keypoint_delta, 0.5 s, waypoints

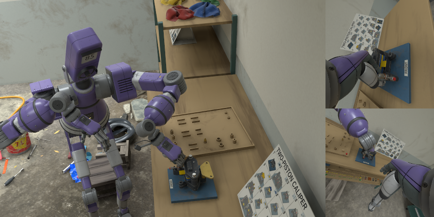R -343 925 1170, 1 100 0, 95 -1 -32, 96, tips 15 -12 123, 21 106 124, 4 106 125, -13 107 122. L -15 1101 1212, 32 91 26, -71 5 70, 11, tips 16 -28 124, 15 -65 126, 6 -44 74, -10 -40 66. Base. Camera 2014, -4 55 83, 100 7 0

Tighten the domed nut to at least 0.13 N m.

L498500501513499488496500502t500494500i501508498m500500500r500500500 B500500500
